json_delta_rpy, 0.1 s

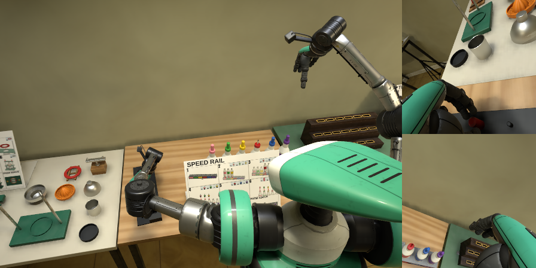R 497 -57 606, 0 0 -100, 100 -9 0, 96, tips 15 -12 123, 21 106 124, 4 106 125, -13 107 122, -28 104 102. L 401 590 44, 0 0 -100, 68 -73 0, 19, tips 15 -29 124, 24 -63 125, 7 -63 125, -10 -40 66, -22 -39 59. Base. Camera -322 283 1049, 75 1 -66, 1 -100 0

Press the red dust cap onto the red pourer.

{"left": {"position": {"x": -0.1, "y": 0.1, "z": -0.8}, "grip": 0.14, "index": {"index_x": 0.0, "index_y": 1.0, "index_z": 0.0}, "middle": {"middle_x": 0.0, "middle_y": 1.1, "middle_z": 0.0}}}
